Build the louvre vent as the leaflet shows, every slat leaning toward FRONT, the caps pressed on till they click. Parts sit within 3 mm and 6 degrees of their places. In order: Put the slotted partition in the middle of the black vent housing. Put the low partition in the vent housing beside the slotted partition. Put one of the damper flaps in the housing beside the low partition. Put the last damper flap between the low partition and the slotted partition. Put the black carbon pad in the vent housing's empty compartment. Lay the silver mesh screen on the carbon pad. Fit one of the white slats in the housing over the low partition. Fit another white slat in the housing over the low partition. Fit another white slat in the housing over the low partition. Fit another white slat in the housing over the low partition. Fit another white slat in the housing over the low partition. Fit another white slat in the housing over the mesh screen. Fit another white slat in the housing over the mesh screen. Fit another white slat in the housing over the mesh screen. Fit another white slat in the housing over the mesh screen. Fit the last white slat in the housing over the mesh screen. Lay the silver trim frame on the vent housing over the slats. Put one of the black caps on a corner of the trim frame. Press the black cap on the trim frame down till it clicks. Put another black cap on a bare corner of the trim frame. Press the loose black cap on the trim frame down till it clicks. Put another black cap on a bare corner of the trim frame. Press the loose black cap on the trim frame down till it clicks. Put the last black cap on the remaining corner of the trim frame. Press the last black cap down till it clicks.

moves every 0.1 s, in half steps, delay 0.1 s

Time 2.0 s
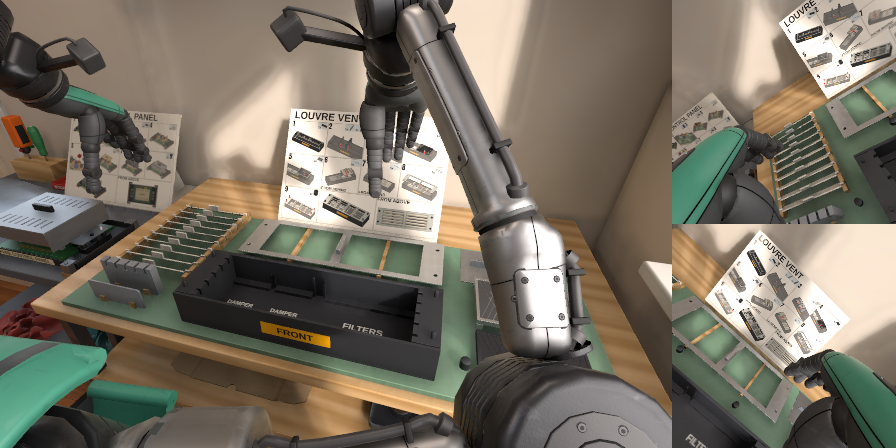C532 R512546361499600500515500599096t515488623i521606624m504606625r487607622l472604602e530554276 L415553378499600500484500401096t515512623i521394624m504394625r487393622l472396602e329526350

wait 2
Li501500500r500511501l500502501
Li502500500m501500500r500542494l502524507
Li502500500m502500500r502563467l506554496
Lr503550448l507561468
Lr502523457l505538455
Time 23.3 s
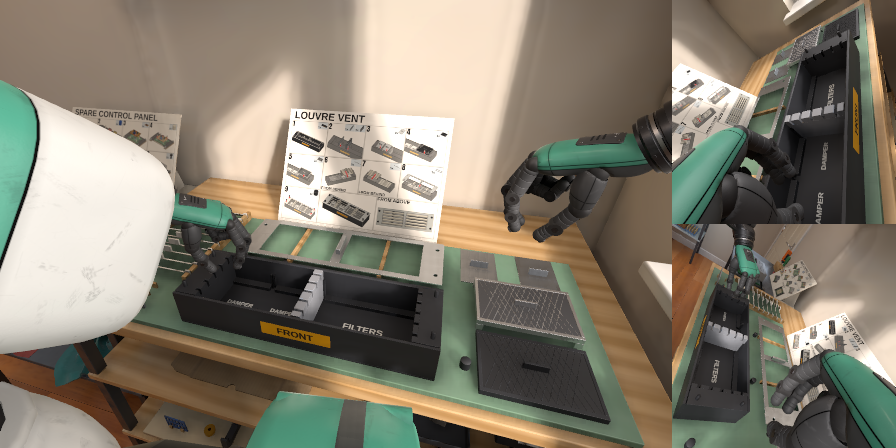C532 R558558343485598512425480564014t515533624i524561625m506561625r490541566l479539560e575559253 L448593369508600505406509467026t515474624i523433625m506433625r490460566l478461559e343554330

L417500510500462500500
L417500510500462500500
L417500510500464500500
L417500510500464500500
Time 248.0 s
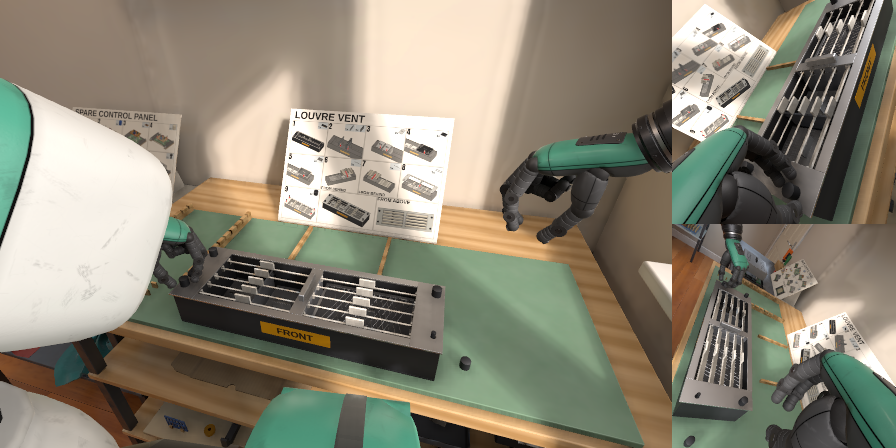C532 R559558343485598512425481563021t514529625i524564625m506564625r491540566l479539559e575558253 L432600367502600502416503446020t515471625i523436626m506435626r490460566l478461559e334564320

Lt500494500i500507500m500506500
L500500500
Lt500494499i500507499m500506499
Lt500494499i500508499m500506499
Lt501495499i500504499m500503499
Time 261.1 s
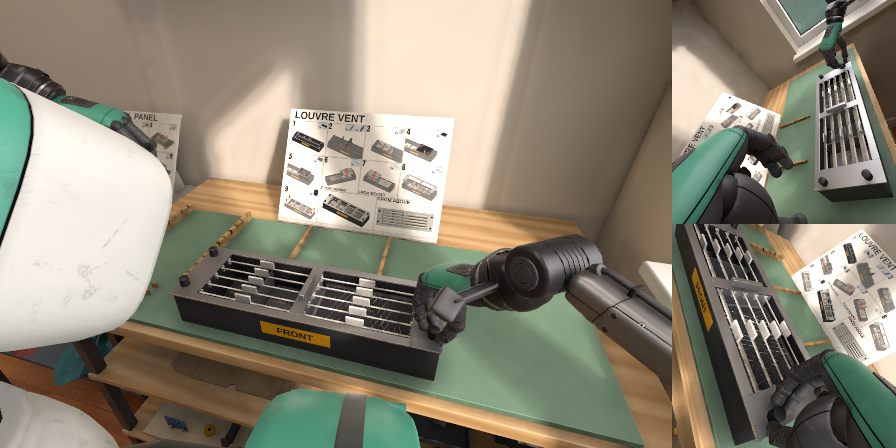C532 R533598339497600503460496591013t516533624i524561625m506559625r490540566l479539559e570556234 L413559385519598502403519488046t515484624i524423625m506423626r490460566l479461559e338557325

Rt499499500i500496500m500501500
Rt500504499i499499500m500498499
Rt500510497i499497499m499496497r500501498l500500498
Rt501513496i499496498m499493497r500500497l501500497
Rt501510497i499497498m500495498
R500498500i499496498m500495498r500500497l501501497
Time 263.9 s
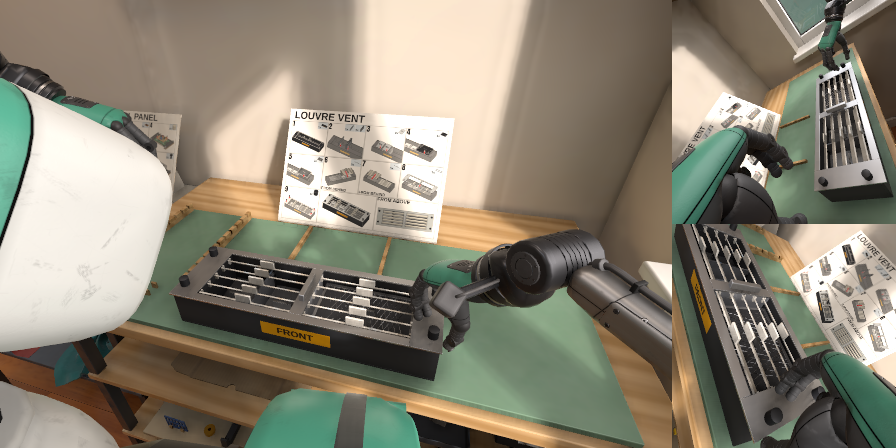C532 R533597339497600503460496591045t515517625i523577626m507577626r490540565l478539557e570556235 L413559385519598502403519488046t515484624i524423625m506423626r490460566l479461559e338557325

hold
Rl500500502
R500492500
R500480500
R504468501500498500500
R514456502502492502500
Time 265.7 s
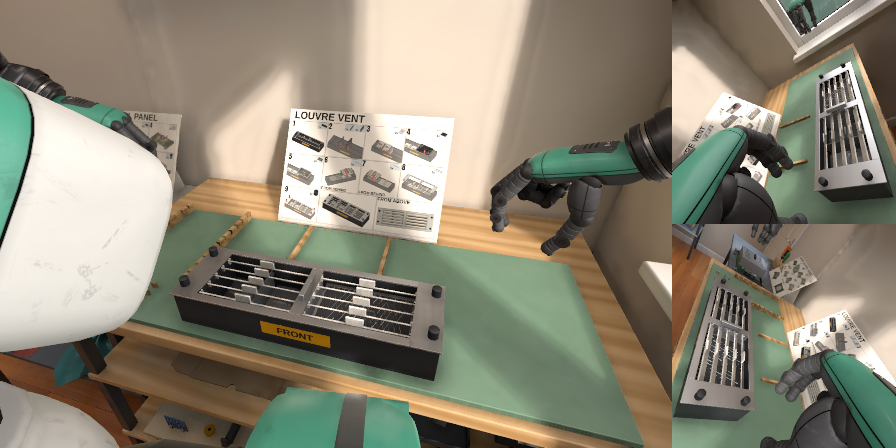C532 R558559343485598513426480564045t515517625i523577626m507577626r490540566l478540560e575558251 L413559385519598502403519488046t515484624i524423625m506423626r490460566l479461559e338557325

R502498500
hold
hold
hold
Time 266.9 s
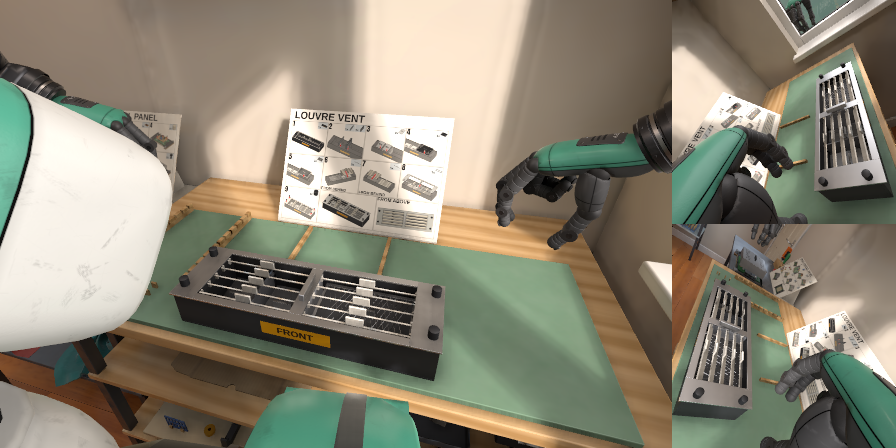C532 R559558343486598512426481564045t515517625i523577626m507577626r490540566l478540560e575558253 L413559385519598502403519488046t515484624i524423625m506423626r490460566l479461559e338557325

done
